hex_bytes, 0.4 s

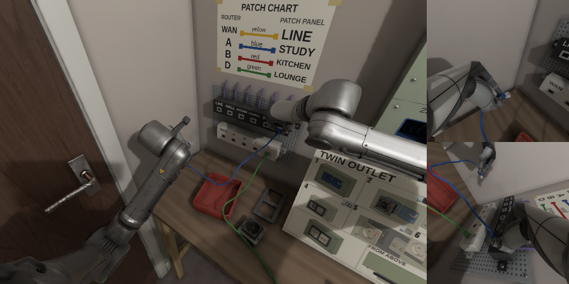R 215 344 525, 26 83 49, -82 -8 57, 1, tips 16 38 134, 17 61 135, 7 48 67, -11 47 60. L -106 441 572, 47 80 38, 61 2 -80, 2, tips 16 -37 134, 17 -62 135, 7 -49 68, -11 -46 60. Base. Head 19 37. Camera 1430, 0 60 80, 100 0 0

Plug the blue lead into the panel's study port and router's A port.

818814815800800800FFF7F47F5817800800800800800800800800800800800800800800800FFF7F47FB7FE800800800800800800800800800800800800800800
